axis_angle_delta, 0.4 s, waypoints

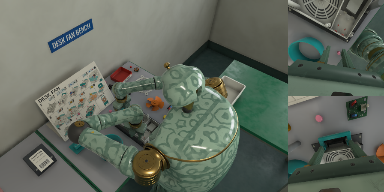R 520 -80 45, 0 0 -100, 0 -100 0, 80. L 313 30 111, 0 0 -100, -96 -26 0, 36. Base. Camera -158 519 1231, 42 -50 -76, -77 -64 0

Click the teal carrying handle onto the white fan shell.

right position: 0.0 -0.1 -1.4; rotation: -0.80 0.60 0.07 0.6
left position: 0.1 0.0 0.0; rotation: 0.09 1.00 0.04 0.1
base: 0.0 0.0 0.0
